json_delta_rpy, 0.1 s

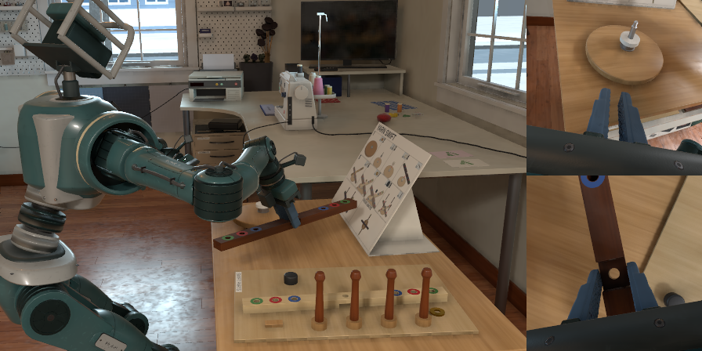R 423 -339 118, 43 1 -90, 5 -100 2, 32. L 462 121 88, 50 -69 -52, -80 -59 1, 12. Base. Camera -391 -1362 625, 56 78 -29, 81 -59 -1

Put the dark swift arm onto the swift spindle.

{"right": {"position": {"x": 6.0, "y": 20.8, "z": 2.1}, "rotation": {"roll": -0.1, "pitch": 0.1, "yaw": 4.2}, "grip": 0.00}}
